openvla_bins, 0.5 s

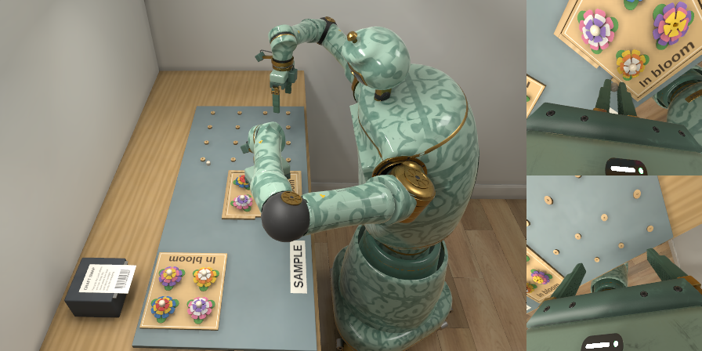R 64 -254 1411, 3 72 69, 35 -65 67, 110. L 13 66 1161, 2 74 68, 89 -32 32, 13. Base. Camera 924, -2 -73 -68

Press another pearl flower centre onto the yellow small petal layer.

128 128 128 128 128 128 254 135 77 189 128 125 127 18 128 128 128
